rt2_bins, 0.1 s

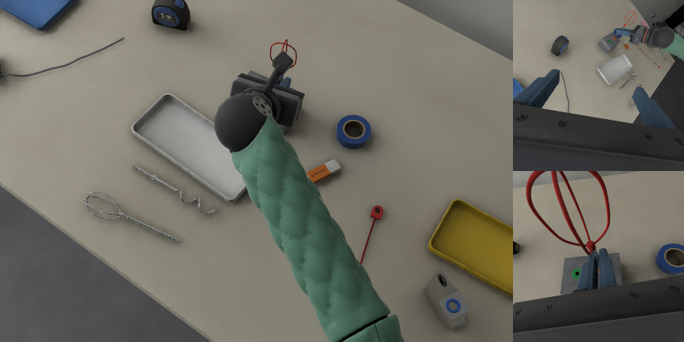R 960 -161 100, 81 11 -57, 14 -99 0, 5. L 834 298 271, 33 -78 -52, -79 -53 30, 110. Camera 332 -459 1070, 41 23 -88, 50 -87 1

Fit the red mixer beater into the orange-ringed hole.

0 128 128 123 128 128 128 255 128 128 128 128 128 128 0
